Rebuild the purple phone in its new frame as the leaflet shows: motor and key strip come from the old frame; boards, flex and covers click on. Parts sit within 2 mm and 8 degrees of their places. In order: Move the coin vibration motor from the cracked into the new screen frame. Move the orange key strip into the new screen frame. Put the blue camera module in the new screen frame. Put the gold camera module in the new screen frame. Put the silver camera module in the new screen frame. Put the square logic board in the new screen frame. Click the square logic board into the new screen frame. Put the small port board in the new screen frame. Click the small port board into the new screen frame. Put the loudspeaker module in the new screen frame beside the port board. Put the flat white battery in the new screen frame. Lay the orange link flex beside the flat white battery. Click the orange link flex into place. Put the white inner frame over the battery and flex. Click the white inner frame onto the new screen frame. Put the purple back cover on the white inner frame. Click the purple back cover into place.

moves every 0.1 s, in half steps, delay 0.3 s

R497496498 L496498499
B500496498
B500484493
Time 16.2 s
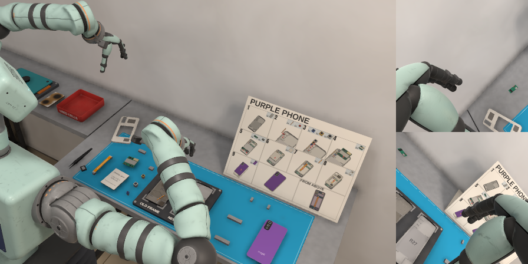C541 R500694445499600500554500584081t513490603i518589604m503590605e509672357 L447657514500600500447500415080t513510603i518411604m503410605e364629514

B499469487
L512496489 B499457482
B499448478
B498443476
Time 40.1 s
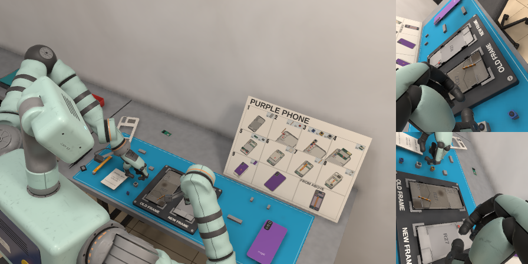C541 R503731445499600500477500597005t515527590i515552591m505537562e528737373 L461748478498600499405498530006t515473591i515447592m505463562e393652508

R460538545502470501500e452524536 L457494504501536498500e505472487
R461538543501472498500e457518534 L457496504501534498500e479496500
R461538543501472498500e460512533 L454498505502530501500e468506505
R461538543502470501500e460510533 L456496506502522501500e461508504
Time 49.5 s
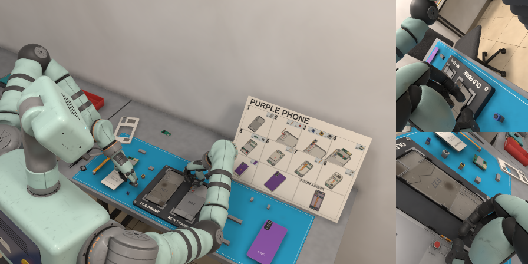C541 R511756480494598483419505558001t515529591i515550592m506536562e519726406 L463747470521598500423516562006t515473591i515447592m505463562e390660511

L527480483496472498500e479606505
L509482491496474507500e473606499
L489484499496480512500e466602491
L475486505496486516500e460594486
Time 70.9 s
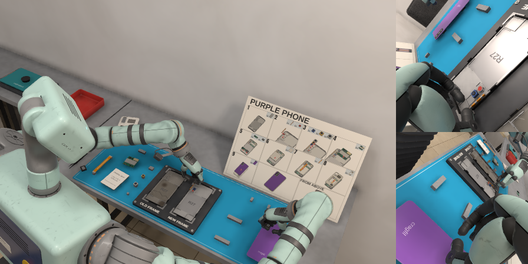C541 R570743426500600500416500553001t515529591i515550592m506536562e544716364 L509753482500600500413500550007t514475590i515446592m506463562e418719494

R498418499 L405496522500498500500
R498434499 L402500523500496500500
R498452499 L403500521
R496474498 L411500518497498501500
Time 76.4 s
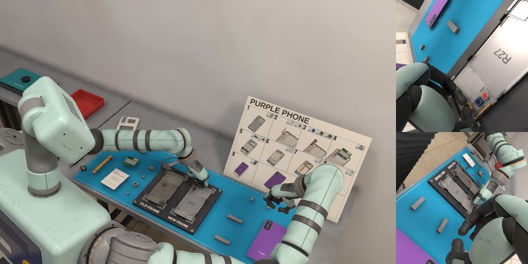C541 R570719426500600500415500553001t515529591i515550592m506536562e550700362 L515756479495598518410488543001t515472590i516453592m506463554e425718490

L496502500491504500500
L497504501
L497504501
L496502500
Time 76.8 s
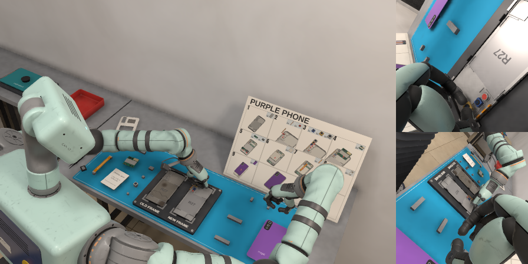C541 R570719426500600500415500553001t515529591i515550592m506536562e550700362 L515757479496599516411489544001t515472590i516453592m506463554e425719490

hold
L496498498
L497498496
hold
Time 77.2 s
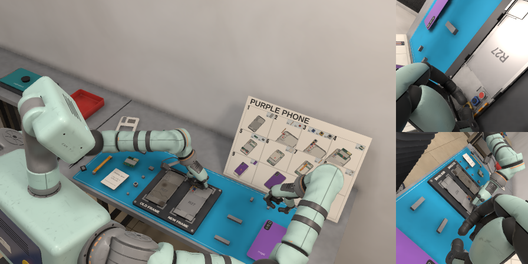C541 R570719426500600500415500553001t515529591i515550592m506536562e550700362 L515758479496599515411490545001t515472590i516453592m506463554e425719490

hold
Li500503499
Lt500499500i500501500
Lt500501500i500499500
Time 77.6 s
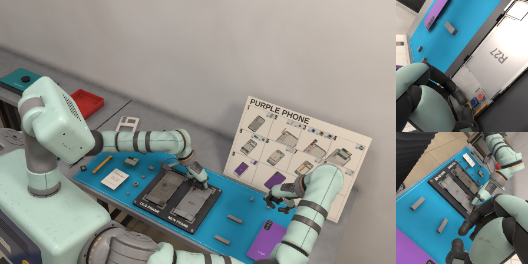C541 R570719426500600500415500553001t515529591i515550592m506536562e550700362 L515758479496599515411490545001t515472590i516454592m506463554e425719490

Lt500502500i500498500
Lt500503500i500497500
Li499495500m500500503
Lt500501500m500500505
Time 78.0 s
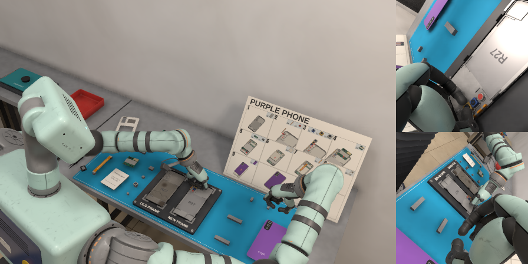C541 R570719426500600500415500553001t515529591i515550592m506536562e550700362 L515758479496599515411490545001t515472591i516453592m506463554e425719490

Lt500499500m500500505
L498496499m500500505
L498494499
L498490499
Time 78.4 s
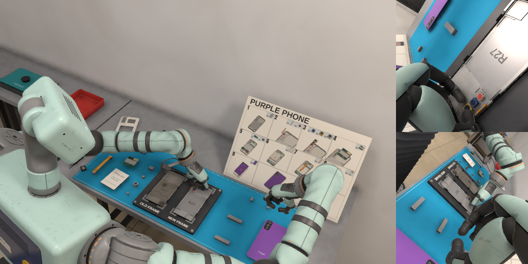C541 R570719426500600500415500553001t515529591i515550592m506536562e550700362 L515758479496599515411490545006t515475591i515448592m506463558e425719490

L496484500
L496482500
hold
L498492499m500500501
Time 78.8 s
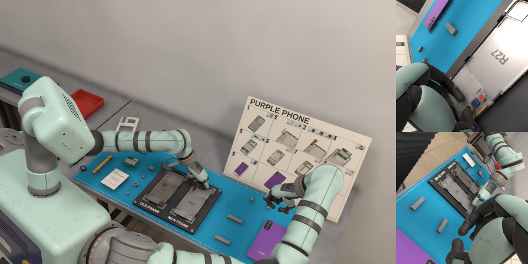C541 R570719426500600500415500553001t515529591i515550592m506536562e550700362 L515757479496599515411490545005t515473591i515448592m506464562e425719490

hold
hold
L487486500500502500500t500503500i500497500
L472476501498502499500t500504500i500496500
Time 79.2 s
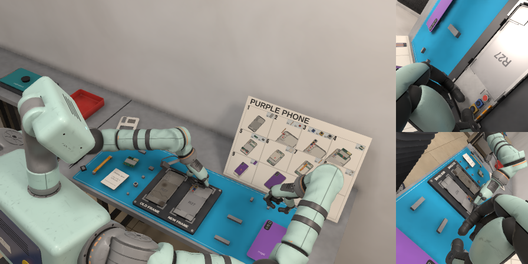C541 R570719426500600500415500553001t515529591i515550592m506536562e550700362 L515755479496599515411490545005t515473591i515448592m506464562e425718491

L451478503496504500500
L430486504494506499500
L414492504492508498500
L405496504491510500500
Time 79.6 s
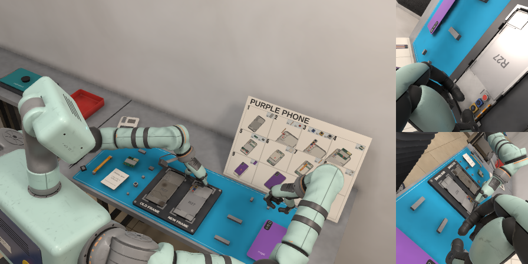C541 R570719426500600500415500553001t515529591i515550592m506536562e550700362 L512752479496599514412490546009t515476590i515445592m506464562e420718494

L402498505491510500500
L402498505491508500500e412514512
L402498505491508500500
L402500505491510500500
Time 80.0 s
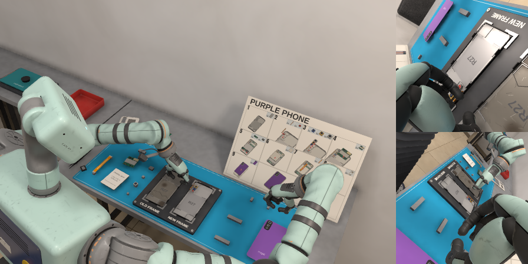C541 R570719426500600500415500553001t515529591i515550592m506536562e550700362 L493751480499600509415494552011t515477590i515444592m506464563e402721500

L411502505491510500500
L426506504493508501500
L446512503
L468516501497502501500
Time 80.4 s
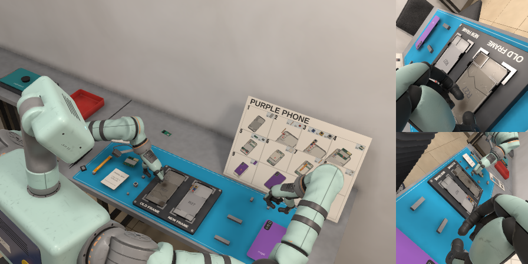C541 R570719426500600500416500553001t515529591i515550592m506536562e550700362 L473751481500600503418499558011t515477590i515444592m506464563e382723501

L485510499
hold
hold
L497498501
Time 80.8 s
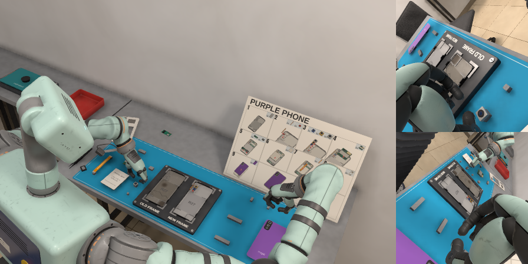C541 R569719426500600500416500553001t515529591i515550592m506536562e550700362 L463754481501600500420500560011t515477590i515444592m506464563e374723500

L497500501
L498508499
L498516499
L498518499
L498516499
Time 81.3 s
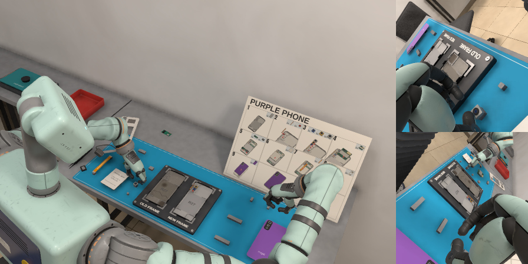C541 R570719426500600500415500553001t515529591i515550592m506536562e550700362 L463755481500600500420500560011t515477590i515444592m506464563e374724499

L498508499
hold
hold
Lt500497500i500503500
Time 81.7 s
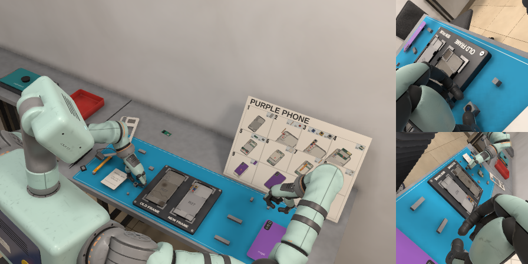C541 R570719426500600500415500553001t515529591i515550592m506536562e550700362 L463759481500600500420500560011t515477590i515444592m506464563e373726498

Lt500495500i500505500
Li500505500
Li500505500
Li501505500
Lt500499500i501505500
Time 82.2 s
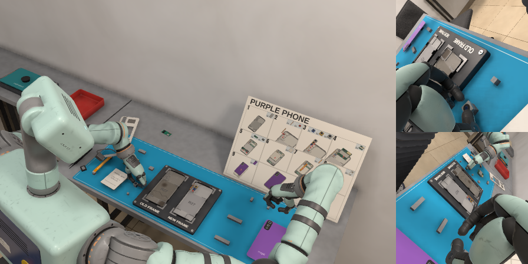C541 R570719426500600500415500553001t515529591i515550592m506536562e550700362 L463759481500600500420500560005t515473591i515448592m506464563e373726498

Lt500498500i501506500
Lt500501499i500502499
Lt500498498i500503497m500500497
hold
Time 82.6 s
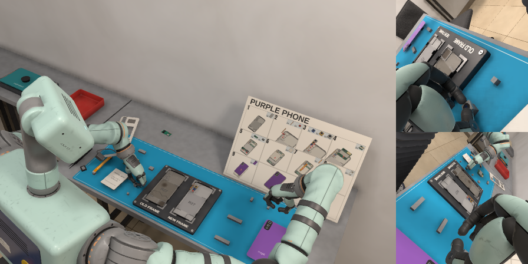C541 R570719426500600500415500553001t515529591i515550592m506536562e550700362 L463759481500600500420500560002t514473591i516452593m506464563e373725498

Lt501494498i501504498
Lm500500497
hold
Lt501495498m500500497
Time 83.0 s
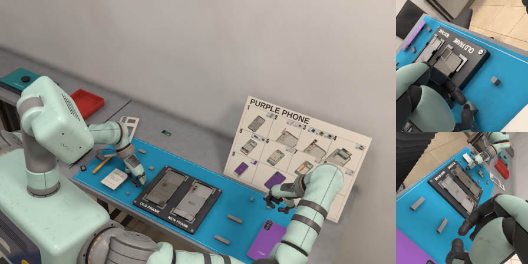C541 R570719426500600500415500553001t515529591i515550592m506536562e550700362 L463759481500600500420500560003t514474590i515453591m506463560e373725498

hold
Lm500500497
L498488499
L500476500e506496506
L512466499500498500500
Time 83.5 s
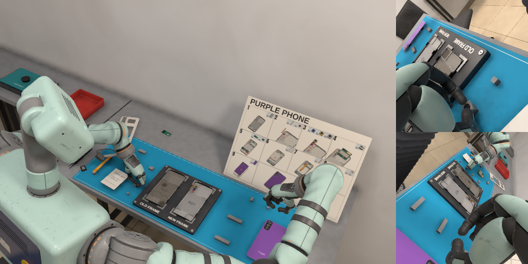C541 R570719426500600500415500553001t515529591i515550592m506536562e550700362 L463759481500600500420500560002t515473591i516452592m506463556e373725498

L528464499502498501500
L546472499504496500500
L564482500504494500500
L578490498506492501500
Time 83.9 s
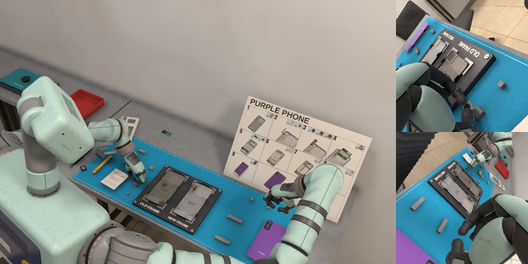C541 R569719426500600500415500553001t515529591i515550592m506536562e550700362 L465754481500600500420500559002t515473591i516452592m506463555e377723500

L586496500509492500500
L590496500510490498500
L591496499508490498500
L589496499507490499500e588494474
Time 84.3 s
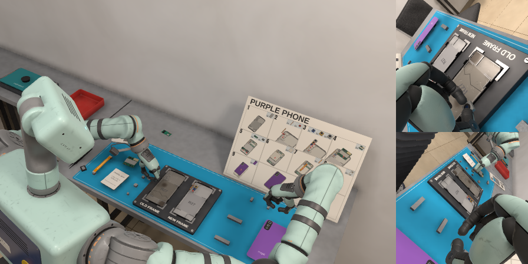C541 R570719426500600500415500553001t515529591i515550592m506536562e550700362 L480751481499600504417496555002t515473591i516452592m506463555e394722501

L586498500509492500500e586492471
L578500498509492500500
L569502498507492499500
L556506500506494497500
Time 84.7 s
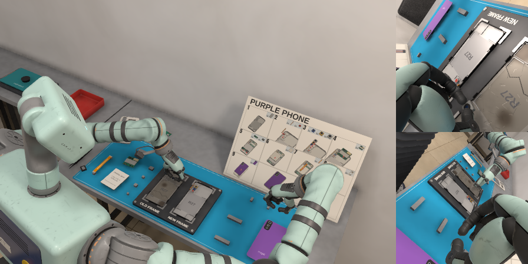C541 R570719426500600500415500553001t515529591i515550592m506536562e550700362 L500751482497599510413493549002t515473591i516452592m506463555e413719497

L540512501504496497500
L521514500
L507514499503498499500
L500510500
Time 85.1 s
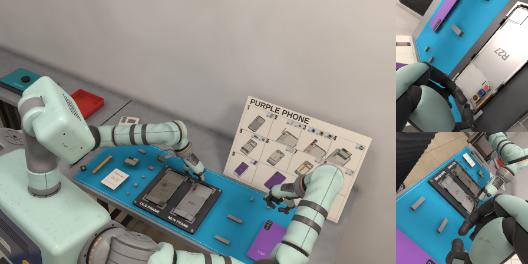C541 R570719426500600500415500553001t515529591i515550592m506536562e550700362 L515753482496599514411490545002t515473591i516452592m506463555e425717491

L497502501501500498500
hold
hold
L496500500496500500500
